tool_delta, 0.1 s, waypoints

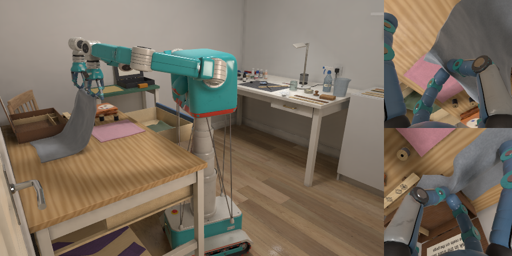R -592 313 1486, -6 100 -4, -75 -8 -66, 0, tips 0 -7 123, 76 0 122, 0 6 123, -76 0 122. L -463 321 1317, -6 100 -4, -75 -8 -66, 1, tips 0 8 120, 75 0 122, 0 -6 118, -76 0 122. Base. Camera 1383, -1 35 94, 100 2 0

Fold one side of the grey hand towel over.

R500503465500500500500t500523482i501500500m500466470r500500500 L500503465501501500499t500484489i501500500m500523481r500500500 B499500500
